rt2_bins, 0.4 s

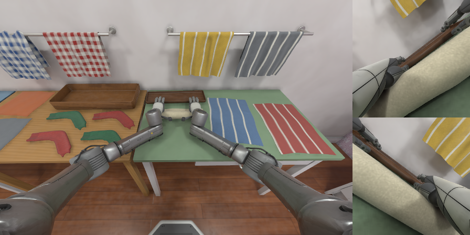R 805 -110 780, 40 0 -91, 91 -1 40, 40, tips 30 104 101, 29 155 105, 5 166 110, -19 157 105. L 805 102 779, 40 0 -92, -92 0 -40, 40, tips 30 -104 101, 29 -155 105, 4 -166 110, -19 -157 105. Base. Head 0 46. Camera 137 0 1427, 69 0 -72, 0 -100 0

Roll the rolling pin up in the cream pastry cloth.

0 127 128 132 128 128 128 157 128 128 128 128 128 128 128 128 128 128 128 128 128 128 131 128 126 128 159 128 127 127 128 128 128 128 128 128 128 128 128 128 128 128 128 128
